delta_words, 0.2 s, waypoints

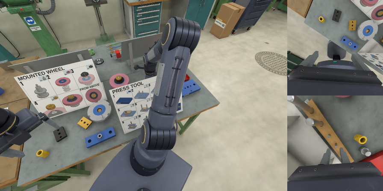R 39 642 546, 0 100 -1, 13 1 99, 30. L -360 420 113, 0 100 0, 62 0 78, 110. Base. Head -52 55. Camera 739, 0 82 58, 100 0 0

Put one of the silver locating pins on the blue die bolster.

R right 5 down 11 away 1 ccw 2 L right 0 tipaway 0 B500500500
